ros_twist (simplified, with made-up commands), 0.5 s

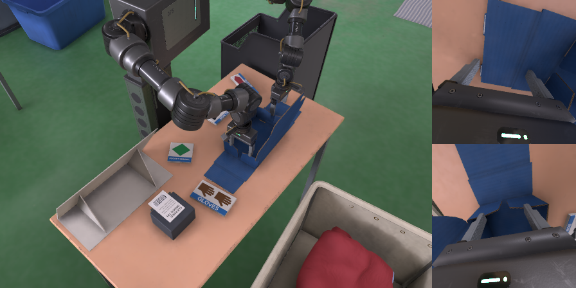R 496 -135 86, 1 0 -100, -100 4 -1, 82. L 481 218 14, 0 -4 -100, -4 -100 4, 100. Base. Camera 935 -927 1252, -36 51 -78, 82 57 -1

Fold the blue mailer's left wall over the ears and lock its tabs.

right_twist: {linear: {x: 0.000, y: 0.000, z: 0.000}, angular: {x: 0.00, y: 0.00, z: 0.00}}
right_gripper: {position: 0.083}
left_twist: {linear: {x: -0.001, y: -0.017, z: 0.012}, angular: {x: -0.01, y: 0.00, z: 0.00}}
left_gripper: {position: 0.100}
cmd_vel: {linear: {x: 0.000, y: 0.000}, angular: {z: 0.002}}
